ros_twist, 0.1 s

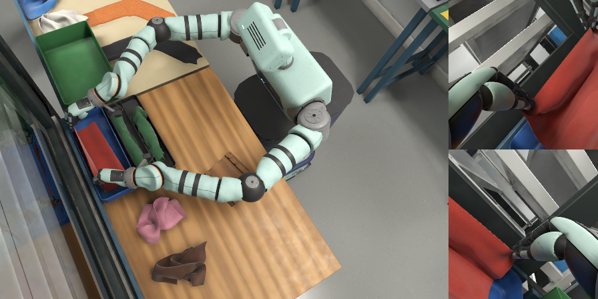R 841 -174 883, 53 0 -85, 85 0 53, 0, tips 15 38 105, 19 44 106, 5 36 104. L 834 45 871, 51 -32 -80, -73 33 -60, 0, tips 12 -40 104, 18 -39 104, 3 -41 107. Base. Camera 741 506 1938, -27 -31 -91, -87 49 8

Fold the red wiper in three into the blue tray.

right_twist: {linear: {x: -0.040, y: -0.003, z: -0.029}, angular: {x: 0.00, y: 0.00, z: 0.00}}
right_gripper: {position: 0.000}
right_thumb: {thumb_x: 0.000, thumb_y: 0.000, thumb_z: 0.000}
right_index: {index_x: 0.000, index_y: 0.000, index_z: 0.000}
right_middle: {middle_x: 0.000, middle_y: 0.000, middle_z: 0.000}
left_twist: {linear: {x: -0.034, y: 0.004, z: -0.017}, angular: {x: 0.14, y: 0.07, z: -0.03}}
left_gripper: {position: 0.000}
left_thumb: {thumb_x: 0.000, thumb_y: 0.000, thumb_z: 0.000}
left_index: {index_x: 0.000, index_y: 0.000, index_z: 0.000}
left_middle: {middle_x: 0.000, middle_y: 0.000, middle_z: 0.000}
cmd_vel: {linear: {x: 0.000, y: 0.000}, angular: {z: 0.00}}
